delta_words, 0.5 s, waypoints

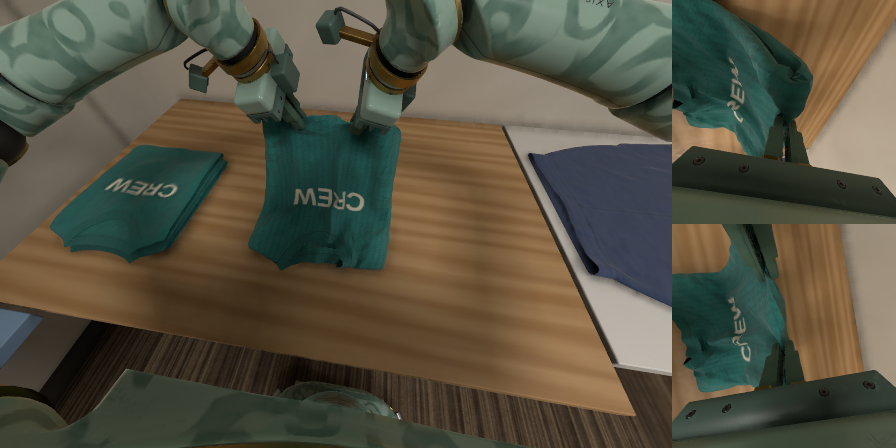R 37 226 378, -25 85 46, 13 -44 89, 6. L -68 226 394, 34 86 38, 13 -44 89, 5. Base. Head 9 54. Camera 446, 0 81 58, 100 0 0

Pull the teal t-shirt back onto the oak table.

R right 16 down 118 away 108 tipaway 5 close 2 L right 17 down 118 away 110 tipaway 4 tipright 1 close 2 B500500500
